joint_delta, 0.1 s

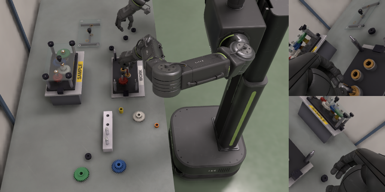R joints 121 54 -124 128 62 -57 74, 481 -165 152, 0 1 -100, 98 18 0, 20, tips 13 23 105, 20 55 105, 6 56 105, -8 34 55, -18 33 50. L joints 103 30 -116 122 46 -61 88, 477 26 93, 6 0 -100, -94 34 -5, 11, tips 12 -26 105, 19 -51 106, 5 -50 106, -9 -35 47, -18 -35 43. Torso joints 711. Base. Camera 457 1000 1173, -3 -60 -80, -100 5 0

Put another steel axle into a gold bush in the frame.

R500500500500500500500501t500500500i500500501m500500500r500500500l500500500 L525537504509533498479512t500506500i500493500m500492500r500501505l500502504 B500500500
